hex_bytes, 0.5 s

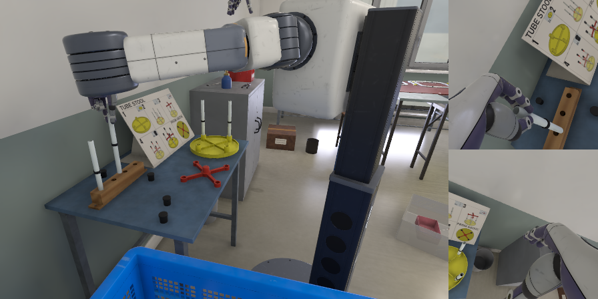R 69 -100 1302, 0 100 0, -78 0 63, 96, tips 15 -12 123, 21 106 124, 4 106 125, -13 107 122, -28 104 102. L -375 259 824, 0 100 0, 57 -1 -82, 4, tips 15 -37 124, 23 -53 125, 5 -59 125, -10 -42 56, -22 -41 51. Base. Camera 1273, 0 41 91, 100 -1 0

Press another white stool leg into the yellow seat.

800800800800800800000800800800800800800800800800800800800800800800DB27AE7F780F81D992FFF800800800800800800800800800800800800800800800800800800
